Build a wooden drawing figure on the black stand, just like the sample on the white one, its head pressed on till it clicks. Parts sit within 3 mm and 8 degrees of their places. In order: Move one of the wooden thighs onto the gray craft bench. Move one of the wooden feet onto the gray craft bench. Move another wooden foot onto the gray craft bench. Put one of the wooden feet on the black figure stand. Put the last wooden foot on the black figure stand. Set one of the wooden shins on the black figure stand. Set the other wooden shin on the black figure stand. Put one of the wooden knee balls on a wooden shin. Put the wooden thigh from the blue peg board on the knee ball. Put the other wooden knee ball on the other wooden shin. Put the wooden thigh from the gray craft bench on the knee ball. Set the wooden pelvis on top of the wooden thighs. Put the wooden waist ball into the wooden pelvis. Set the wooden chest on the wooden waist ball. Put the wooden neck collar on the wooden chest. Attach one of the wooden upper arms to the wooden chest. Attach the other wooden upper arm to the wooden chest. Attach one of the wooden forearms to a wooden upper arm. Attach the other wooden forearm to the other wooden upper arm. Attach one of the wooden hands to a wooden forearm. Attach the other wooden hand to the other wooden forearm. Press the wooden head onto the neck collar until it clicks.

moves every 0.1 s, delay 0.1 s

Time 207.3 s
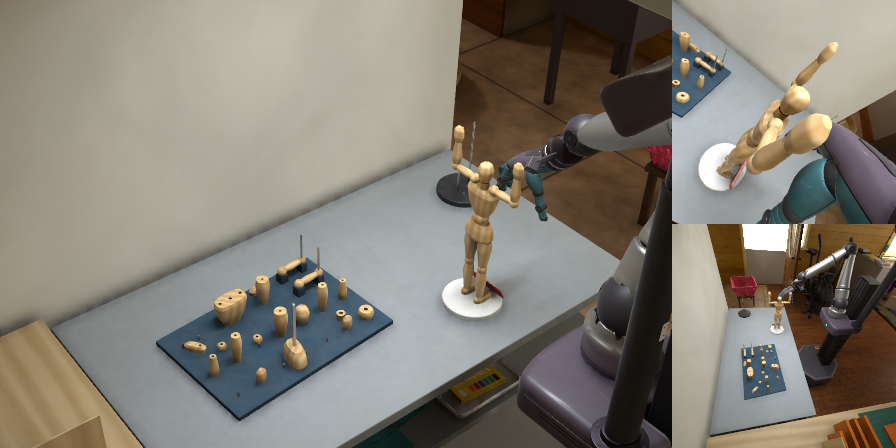C537 R587805666500600500439500579096t515488623i521606624m504606625r487607622l472604602e647705585

hold
R505496503
R512490508
R518477514
R520462516
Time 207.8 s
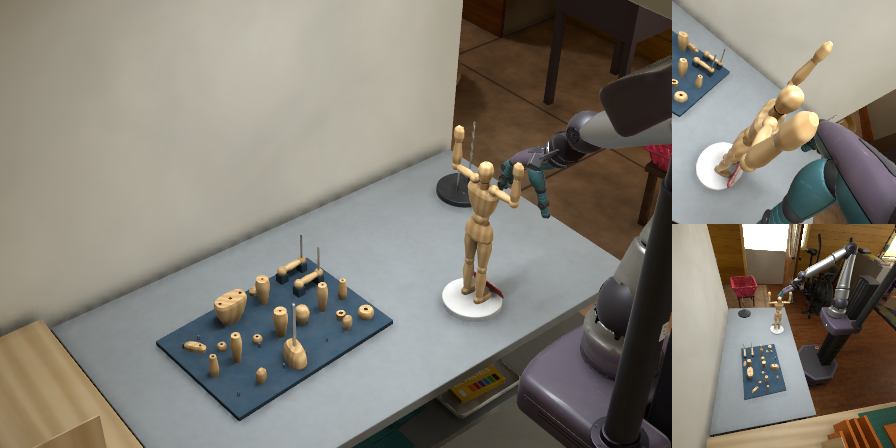C537 R589804668500600500439500579096t515488623i521606624m504606625r487607622l472604602e649705585

R515449517499501501500
R506441516499502502500
R491440514498503503500
R475443511498503503500
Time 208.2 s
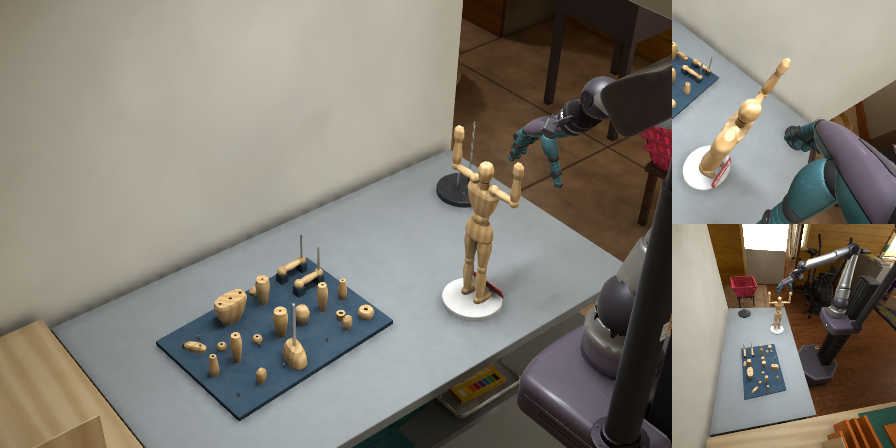C537 R593787674499600499440500580096t515488623i521606624m504606625r487607622l472604602e653706581

R460450508497504504500
R449458505497504504500
R442466502497504504500
R438474500497504504500e471494516
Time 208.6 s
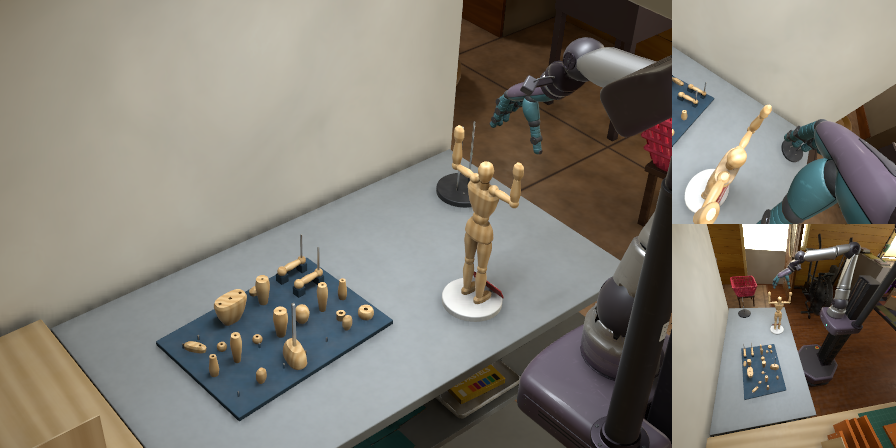C537 R580771676494600496444500583096t515488623i521606624m504606625r487607622l472604602e646703582

R435481498498504504500e471496519
R433487497498504504500e472499521
R433492496498504504500e471500523
R432496495498504505500e471503525
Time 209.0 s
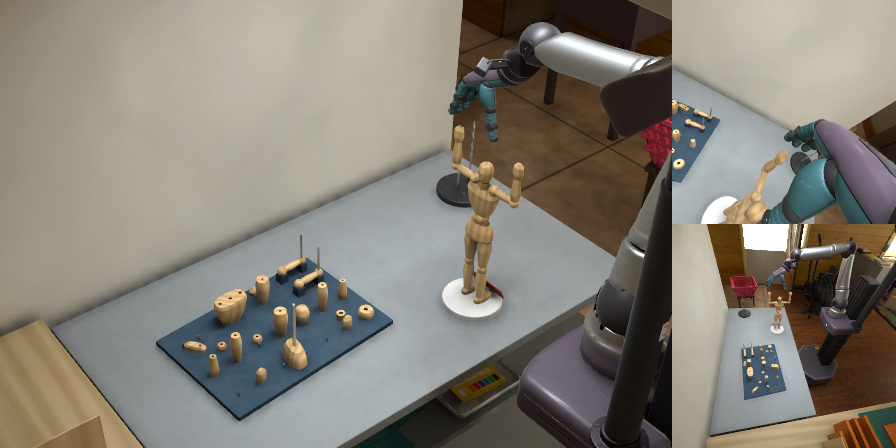C537 R558765676490599493448501585096t515488623i521606624m504606625r487607622l472604602e636702588

R433501495498505505500e470504527
R433506495498505505500
R434511494498504505500
R434515494498504505500
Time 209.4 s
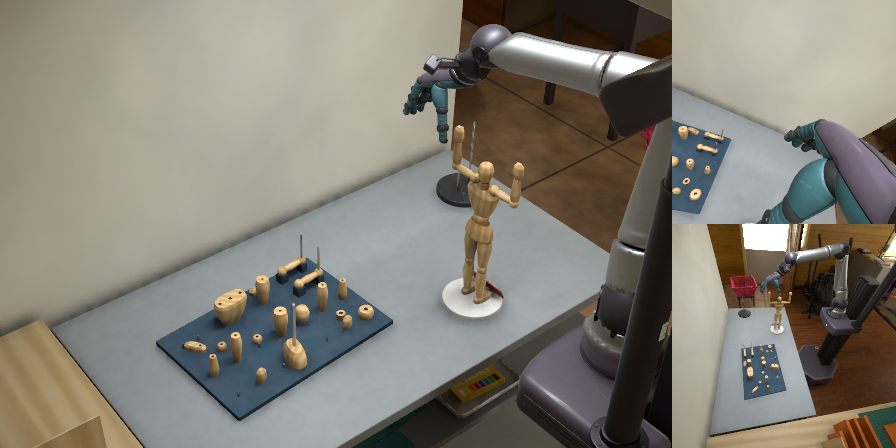C537 R536766675485598491452501588096t515488623i521606624m504606625r487607622l472604602e626703597

R436520493499504505500
R437524493499504504500
R440530493499504504500
R443535493498504505500e459518524
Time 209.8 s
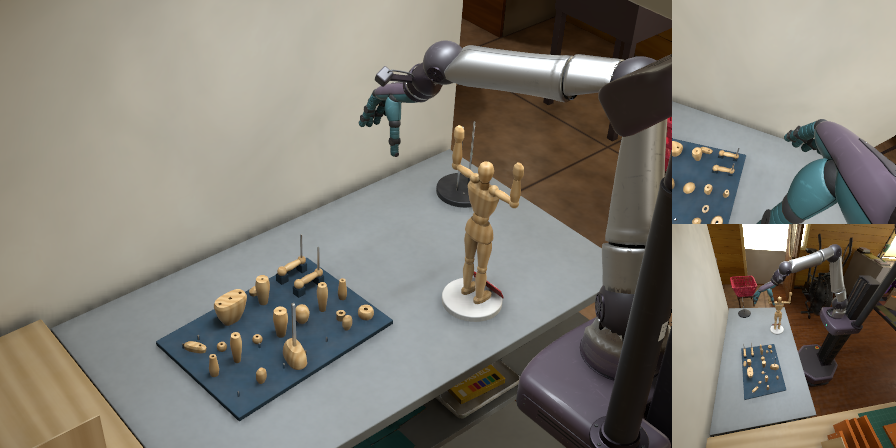C537 R514773674479597489456500590096t515488623i521606624m504606625r487607622l472604602e614706606

R447540494498504505500e460520522
R451545494498505505500e460521519
R456550495499505505500
R461554495499504505500
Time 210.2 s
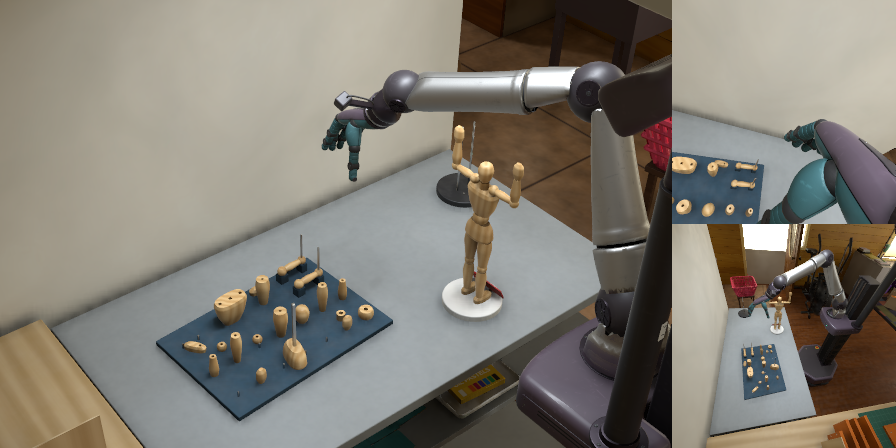C537 R495786672474596488461501592096t515488623i521606624m504606625r487607622l472604602e600713613

R468558496499504505500
R474562496499504505500
R481565497499504505500
R486566497499504504500e462523503
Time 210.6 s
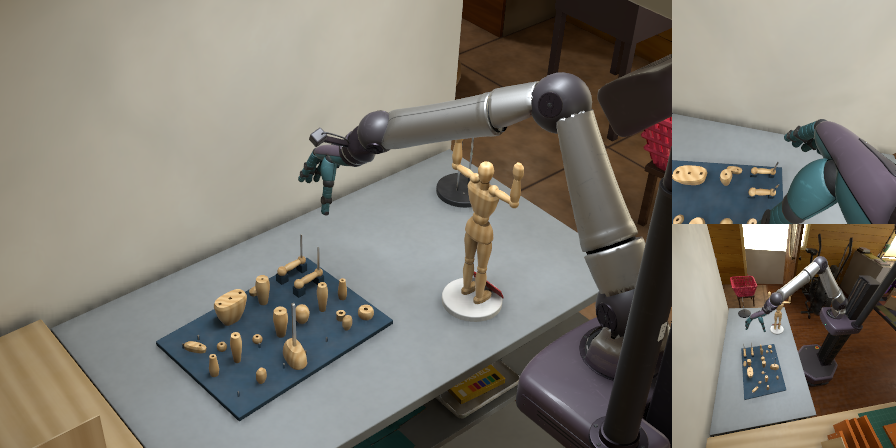C537 R484806671468594488465500594096t515488623i521606624m504606625r487607622l472604602e587720617

R492559498499503503500e467522502
R496547499e473518500
R499531499e481512499
hold
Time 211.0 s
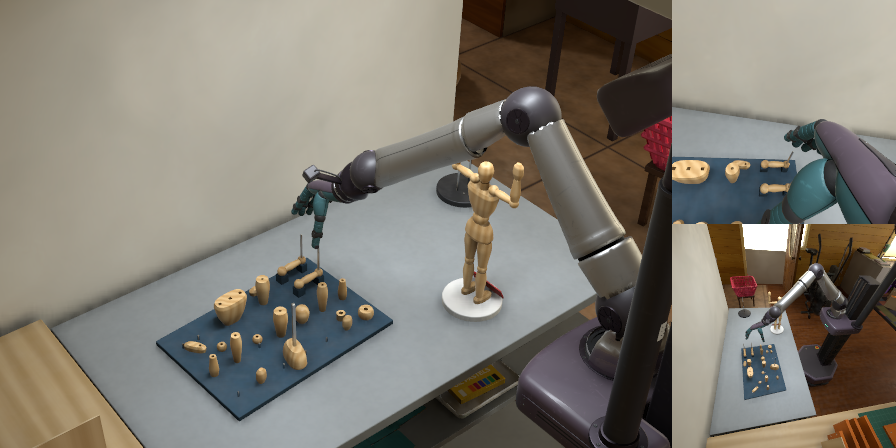C537 R481825670465593488468500595096t515488623i521606624m504606625r487607622l472604602e576727618

R502505500
hold
hold
hold
hold
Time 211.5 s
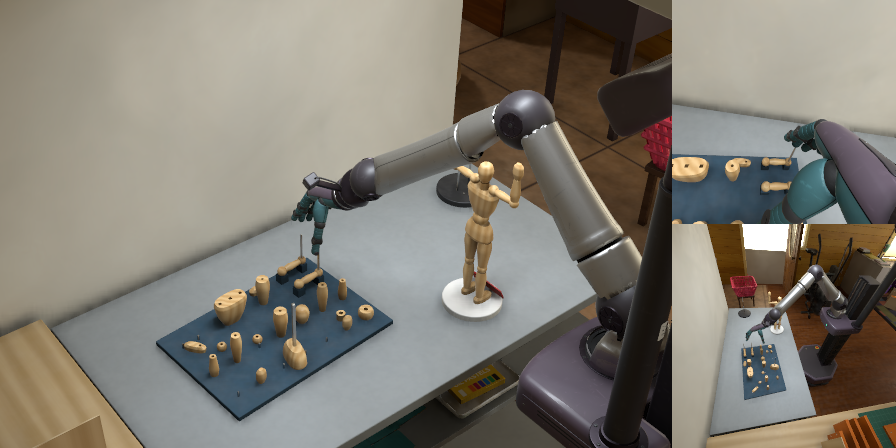C537 R481828670465593488468500595096t515488623i521606624m504606625r487607622l472604602e573728617

hold
hold
R502498500
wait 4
Rm500498500
Ri498500500m500481499r500489501l500498501
Ri496500500m500456485r500458494l502476507
Ri495500500m502446462r502437467l506446496
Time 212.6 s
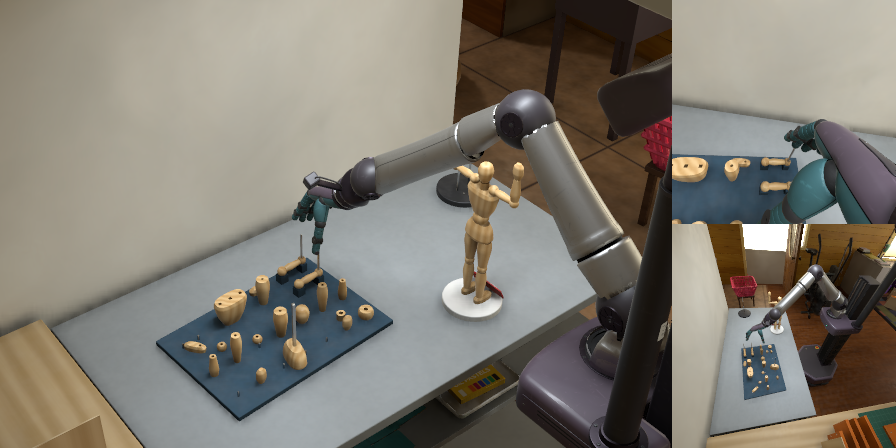C537 R481827670465593488468500595096t515488623i521606624m504600625r488604622l472604603e573728618

Rm502460457r503451448l507440468
Ri498500500m502484470l505463455
Rl501490466
Rm500499494l500500486
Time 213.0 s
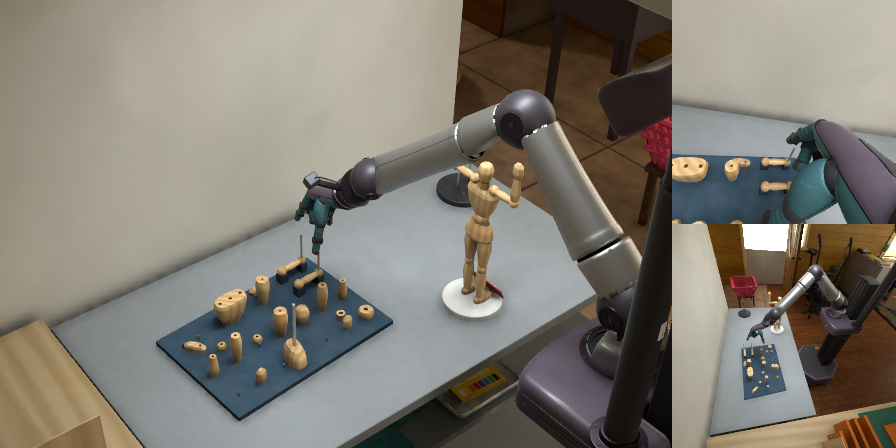C537 R481827670465593488468500595071t515488623i516604624m506544581r490540574l479538576e573728617

Rm500500496r500500498l500502495
Rm500500497r500501496l500501497 B503504500
B510515500
Rr500500498 B520529500
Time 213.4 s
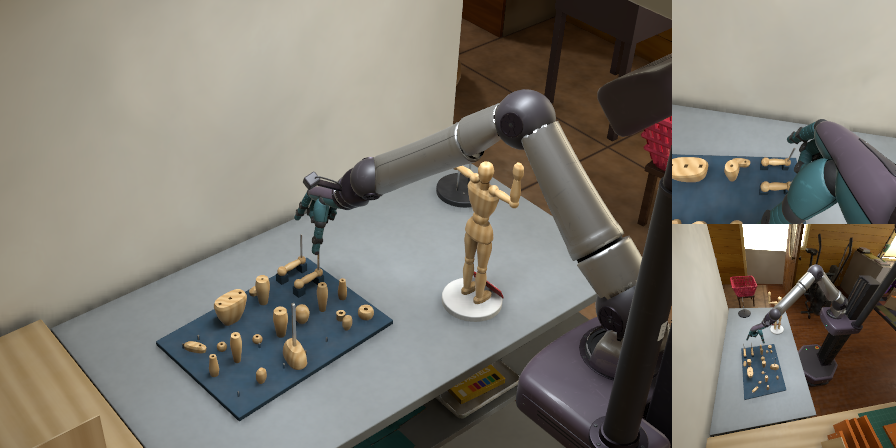C537 R481827670465593488468500595072t515488623i515606624m506544575r490540569l478539561e573728618

Rr500500499 B527538500
B528539500
B523533500
B514521500
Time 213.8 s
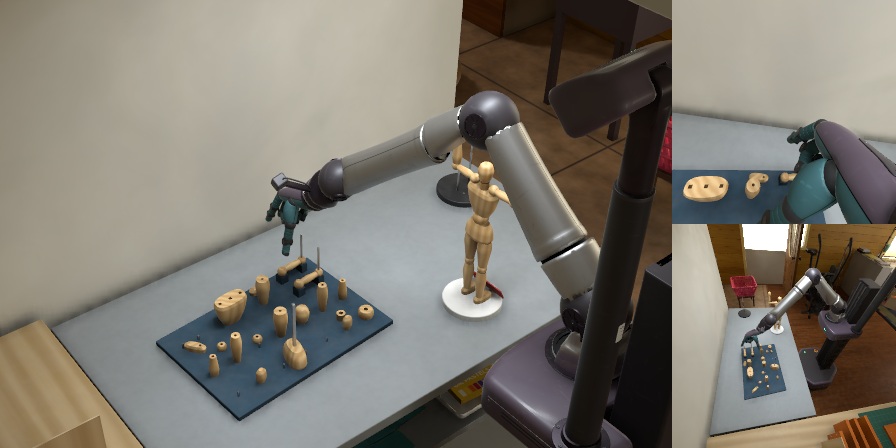C537 R463828670465593488468500595072t515488623i515606624m506544574r490540566l478539560e556728617

hold
hold
hold
hold
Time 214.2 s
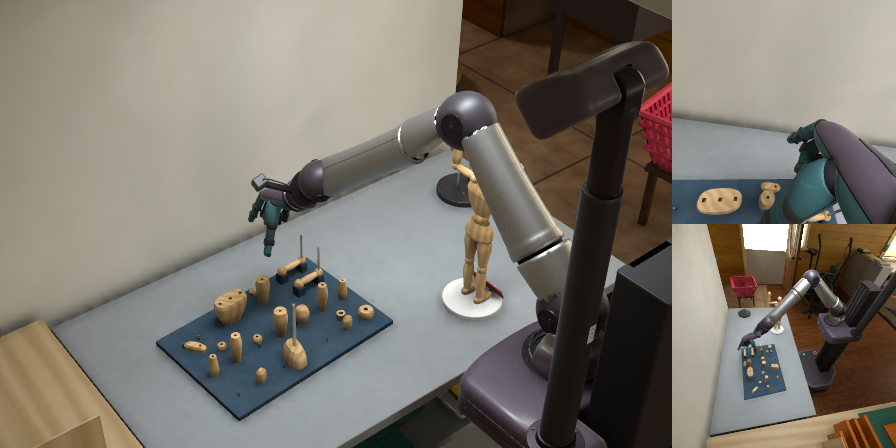C537 R457827669465593488468500595072t515488623i515606624m506544574r490540566l478539560e550727616

hold
R500500499
hold
hold
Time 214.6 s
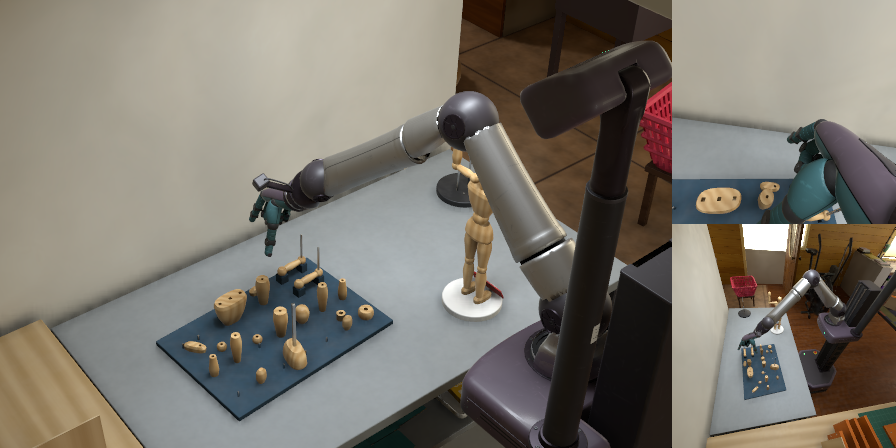C537 R457827669465593488468500595072t515488623i515606624m506544574r490540566l478539560e550728616

R501503500t500510502i500490502
R501507500500500499500t500512502i500489502
R501510500t500513501i500486501
R501512500501500498500t500510500i500489500
R501515500501500498500t500509499i500490499
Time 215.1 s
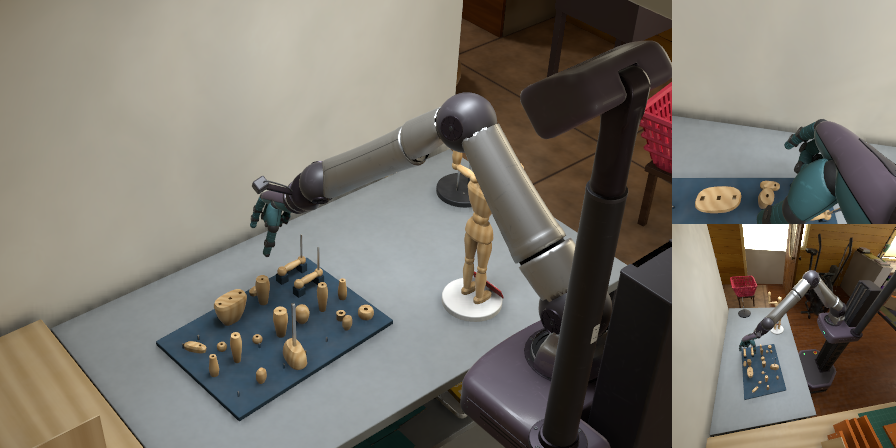C537 R457829669466593488468500595054t515500625i515593626m506544574r490540566l478539560e549729617

R500520500501500497500t500509500i500490500
R500523501501500497500t500510500i500488500
R500525501502500496500t500511500i500495500
R500524500502500496500i500495500
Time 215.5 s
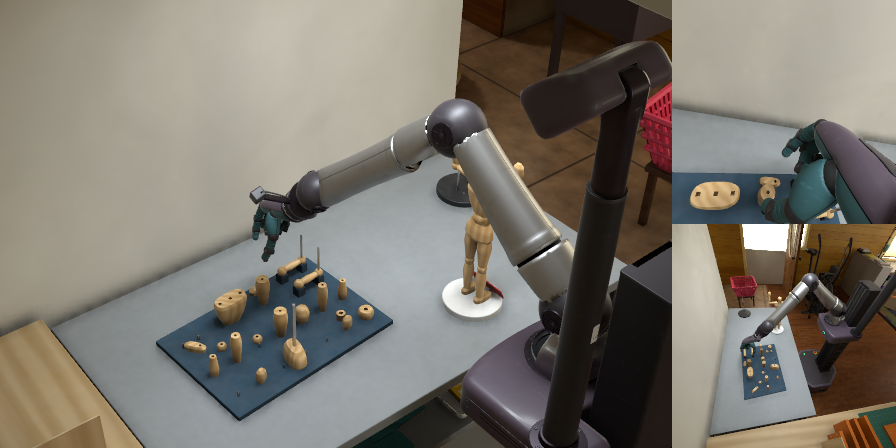C537 R457836670469594489468501595035t515511625i515579626m506544574r490540566l478539560e545732616

R500524499502500496500i500491499m500500499r500500499l501500499
R500523499502500497500i500497500m501500500r499500500l501500500
R501523500501500497500t500509498i500491498m500500499r500500499l500500499
R501519500t500501500i500503500m500500501r500500501l500500501
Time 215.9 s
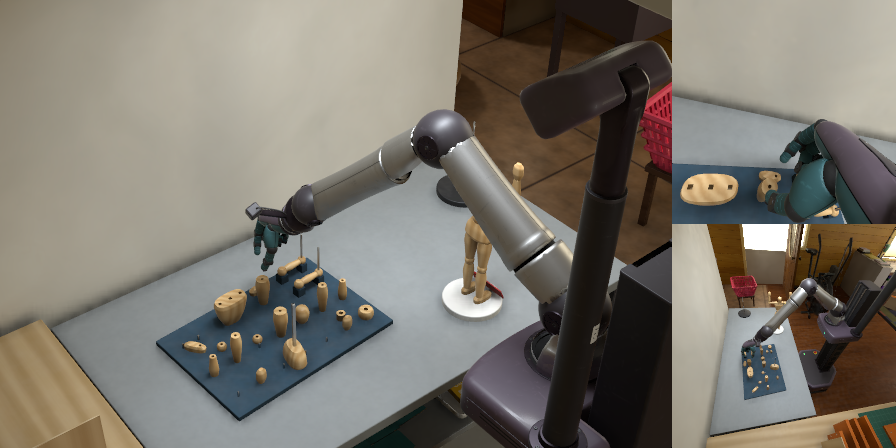C537 R457844670473596491468500595023t515519625i516571625m506544574r490540566l479539559e539736615

R502515500501500498500l500500501e493511503
R501512500l501500500e494509501
R501510499e494508500
R501507499500500500500r500500499e496506500
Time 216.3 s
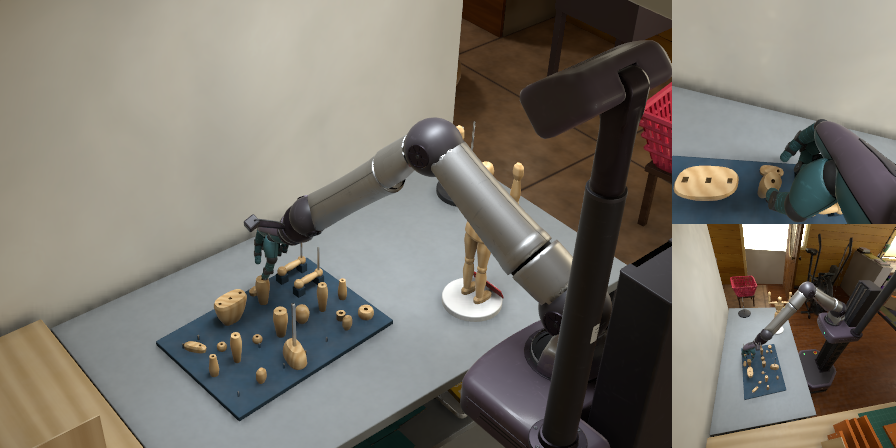C537 R457850670475597492468500595023t515521624i516573625m506544575r490540567l479539560e536740615

Re498503500
hold
hold
hold
R502505500
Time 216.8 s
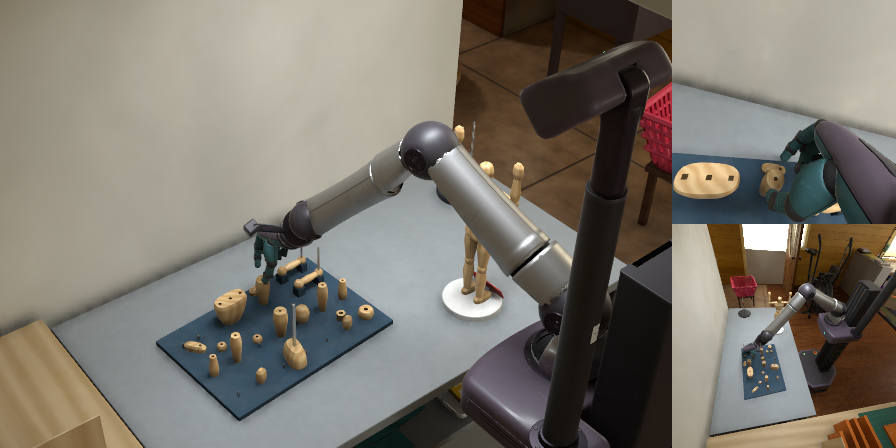C537 R457852670476597492468500595023t515520625i516574625m506544575r490540566l479539559e535741615

R502511501
R502517500
R501520500
R501519499
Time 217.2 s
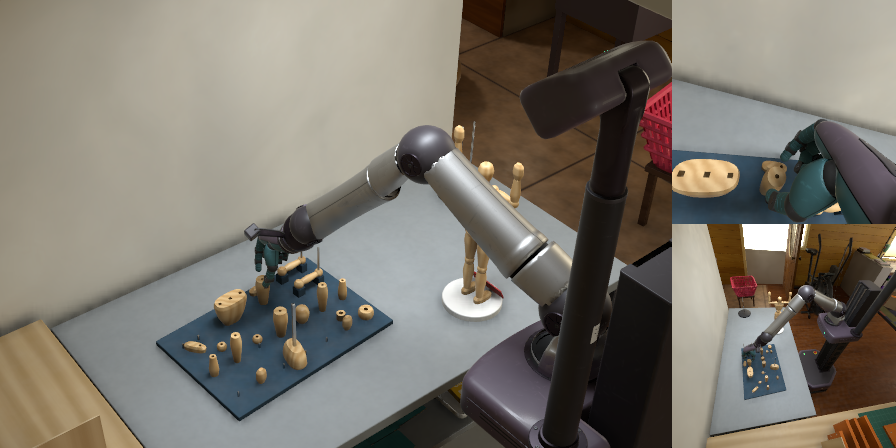C537 R457856670476597491468500595023t515520625i516574625m506544575r490540566l479539559e533743614

R501516500
R501511500
hold
hold
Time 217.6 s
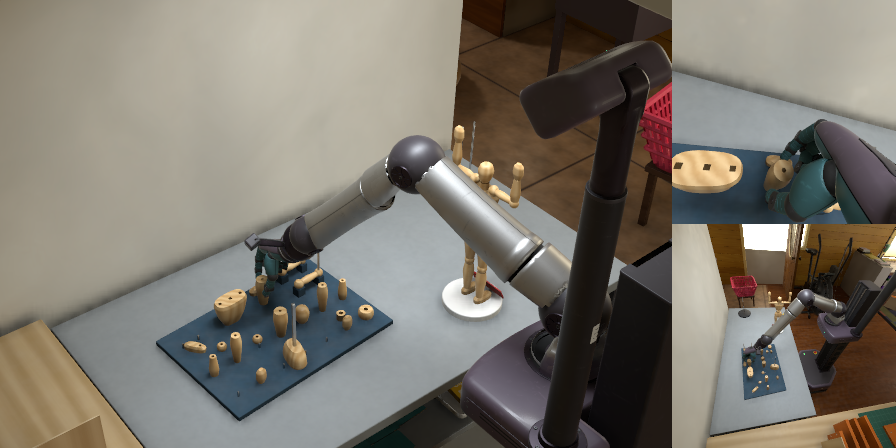C537 R457861670476597492468500595023t515520625i516574625m506544575r490540566l479539559e529747613

hold
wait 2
Rt500506500i500496500
hold
Rt500505500
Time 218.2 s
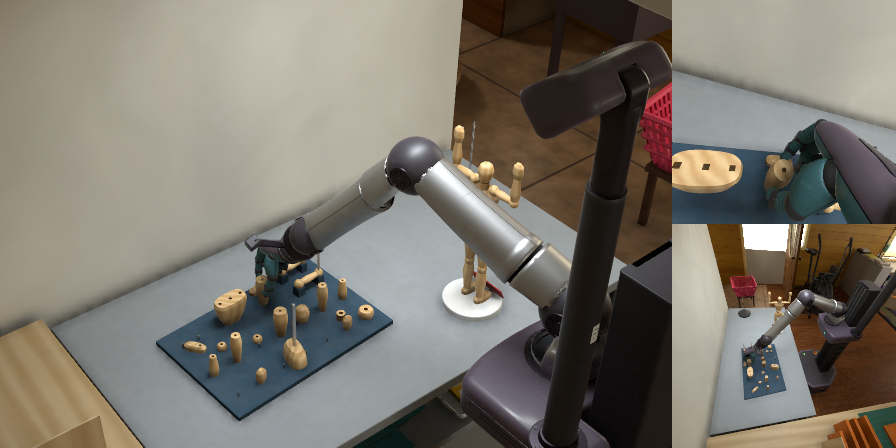C537 R457862670476597492468500595020t515523625i516572625m506544575r490540566l479539559e529747612

Rt500505500i500496500
Rt500504500
Rt499500500i500499500
Rt500505498i500496499m500500499
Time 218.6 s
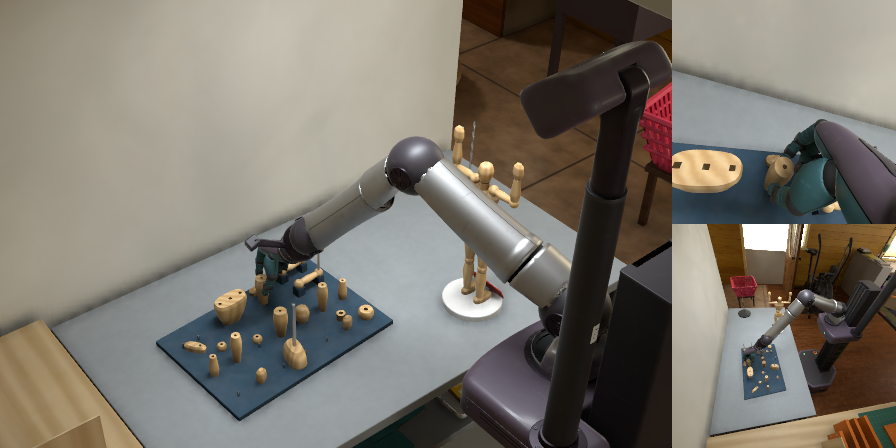C537 R457862670476597492468500595014t515527625i516569625m506544575r490540566l479539559e529747612

Rt501510497i501491498m500500497r500500497l500500498
Rt501515496i501487497
Rt501513497m500500497r500500497l501500497
R501497499t501513497i501487497m500500497r500500497
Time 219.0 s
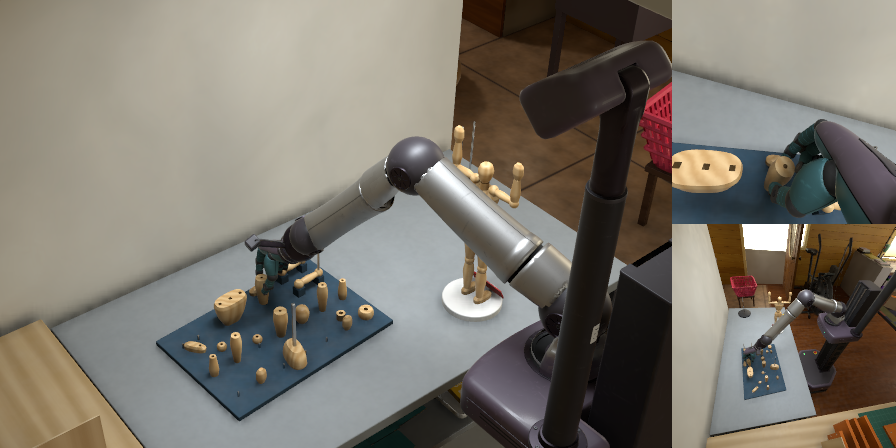C537 R457862670476597492468500595012t515529624i515568625m506544572r490540563l479539558e529747612

R501488499m500500497r500500497l501500498
R502475500500502500500m500500497r500500497l500500498
R504458502500507500500m500500497r500500497l500500498
R508444505500513500500e523467499
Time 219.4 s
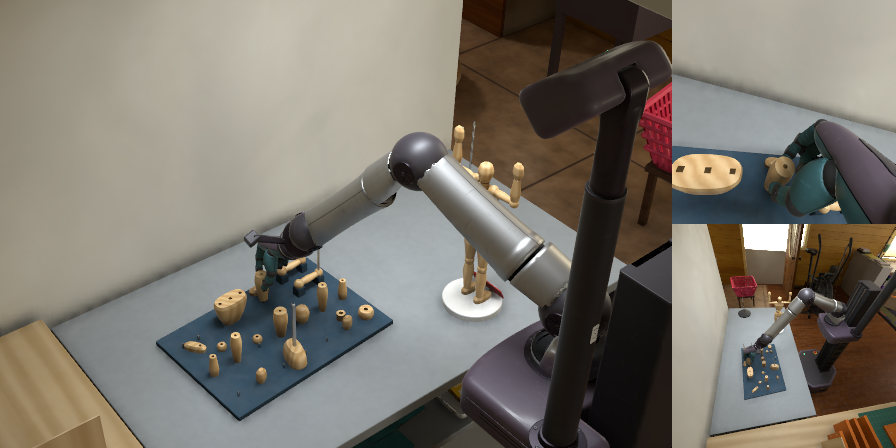C537 R457857670476597492469500595012t515529624i515568625m507544568r490540560l479539555e530745613

R515438510500518500500m500500497r500501498l500501498e525465496
R524439517500521500500e525467496
R535452528500523500500m500500497r500501498l500501498e523474499
R545469536499524500500
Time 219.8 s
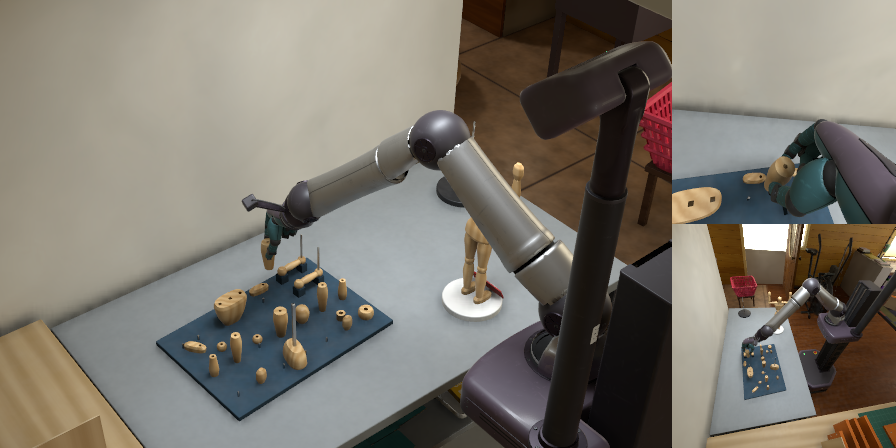C537 R462838674474597497488500599012t515529624i515568625m507544565r490541558l479540552e538734611

R552490542499524500500
R554505544500524500500m500501499r499501499l500501499
R554517543500524500500
R553525541500524500500
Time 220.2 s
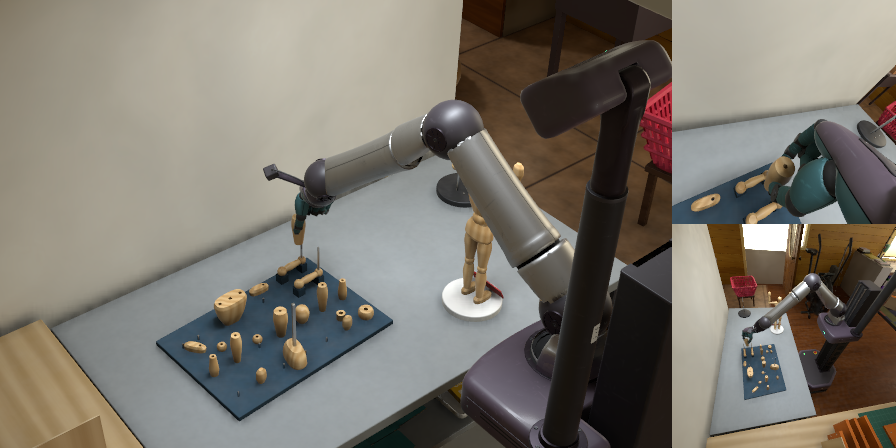C537 R478834688474597504516500599012t515529624i515568625m507544563r490541556l478541551e543730613

R552532540500523500500i502486496r500502500e497523518
R551536538500520500500e497527521
R550539536501514500500e500528523
R549541534
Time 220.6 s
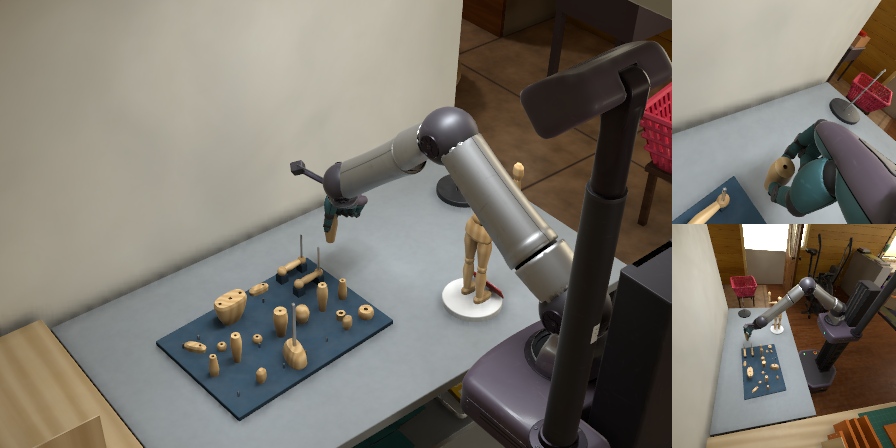C537 R495845701476597510540501592013t515529624i515568625m507545563r490543556l478541551e542736618

R547542531
R544542527
R534536520500500500500
R524528512
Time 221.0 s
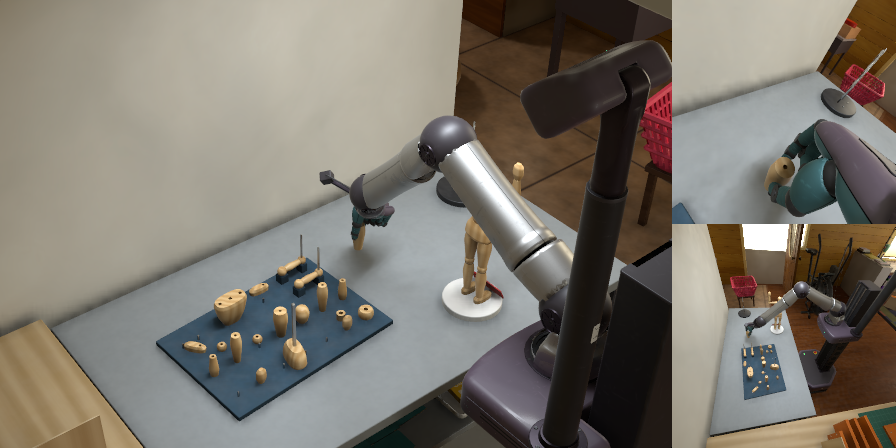C537 R511859711476597511544500590013t515528624i515568625m507545563r490543556l478541551e543745625

R512516506
Rt500514496
hold
hold
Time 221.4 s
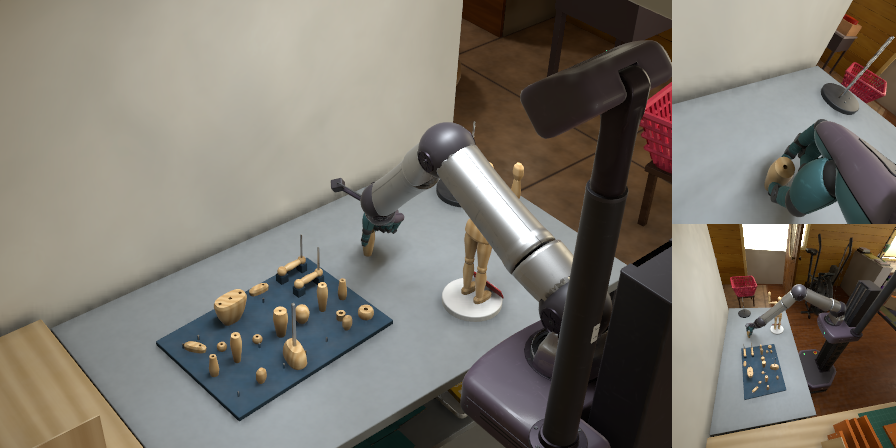C537 R515865714476597511544500590013t515528624i515568625m507545563r490543556l478541551e543750628

hold
Rt500507499i501494499
Rt501500500i500499500
Rt500498500i500502500
Rt500496500i500504500
